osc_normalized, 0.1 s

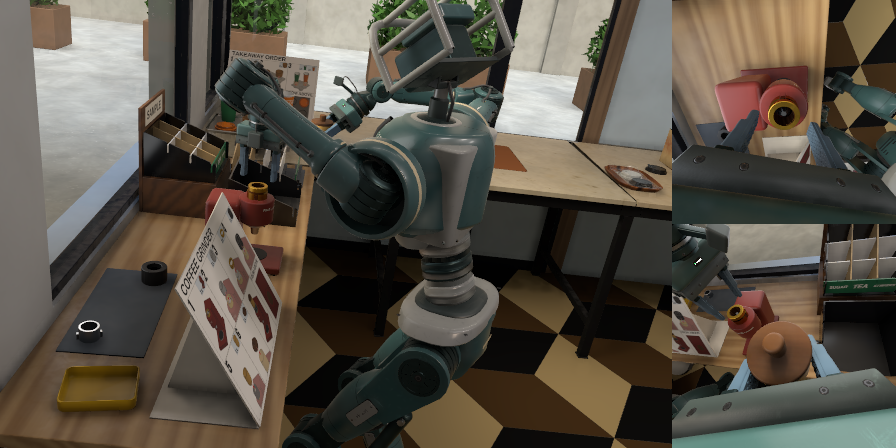R 431 -244 306, 54 54 -64, 70 -71 0, 57. L 462 -30 247, 0 -1 -100, -98 -20 0, 68. Base. Camera -373 1207 794, 40 -82 -41, -87 -48 11

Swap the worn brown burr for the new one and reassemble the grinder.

[0.000, 0.000, 0.000, 0.000, 0.000, 0.000, 0.24, -0.003, 0.000, -0.042, 0.000, 0.000, 0.000, -0.24, 0.000, 0.000, 0.000]
